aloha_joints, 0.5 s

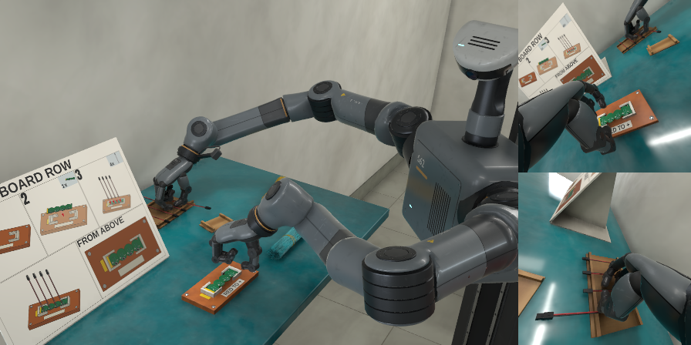R joints 60 78 -83 63 -40 42 132, 646 -398 8, -5 13 -99, 92 40 1, 0, tips 17 36 108, 25 57 109, 6 44 75, -13 40 66. L joints 80 53 -86 124 44 -60 74, 520 -37 66, 3 -2 -100, -88 48 -4, 21, tips 17 -20 107, 26 -72 109, 6 -44 74, -13 -40 66. Torso joints 542. Camera 636 983 764, -14 -90 -42, -99 13 5
[1.395, 0.918, -1.496, 2.162, 0.770, -1.045, 1.296, 0.22, 0.017, -0.020, 0.107, 0.026, -0.072, 0.109, 0.006, -0.044, 0.074, -0.013, -0.040, 0.066, 1.048, 1.360, -1.441, 1.096, -0.693, 0.728, 2.305, 0.00, 0.017, 0.036, 0.108, 0.025, 0.057, 0.109, 0.006, 0.044, 0.075, -0.013, 0.040, 0.066, 0.542]

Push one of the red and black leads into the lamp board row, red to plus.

[1.395, 0.918, -1.496, 2.161, 0.771, -1.044, 1.296, 0.22, 0.018, -0.020, 0.108, 0.026, -0.072, 0.109, 0.006, -0.044, 0.074, -0.013, -0.040, 0.067, 1.047, 1.358, -1.440, 1.095, -0.691, 0.728, 2.303, 0.00, 0.017, 0.038, 0.107, 0.024, 0.052, 0.108, 0.006, 0.044, 0.075, -0.013, 0.040, 0.066, 0.542]
